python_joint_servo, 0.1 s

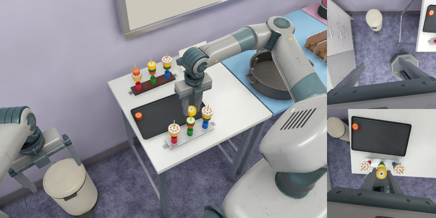R joints 97 34 -88 120 -83 92 99, 503 -117 184, 0 0 -100, -22 -97 0, 40. L joints -22 128 23 112 122 -75 33, 496 416 295, 0 0 -100, 0 -100 0, 128. Torso joints 668. Base. Camera 21 338 1014, 52 -35 -78, -59 -81 -3
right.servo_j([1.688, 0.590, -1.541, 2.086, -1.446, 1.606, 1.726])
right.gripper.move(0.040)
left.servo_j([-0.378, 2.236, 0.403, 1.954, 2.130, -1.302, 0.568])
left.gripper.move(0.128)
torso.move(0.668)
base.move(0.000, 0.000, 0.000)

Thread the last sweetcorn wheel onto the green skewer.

right.servo_j([1.641, 0.592, -1.593, 2.094, -1.516, 1.558, 1.727])
right.gripper.move(0.001)
left.servo_j([-0.383, 2.240, 0.405, 1.948, 2.133, -1.302, 0.565])
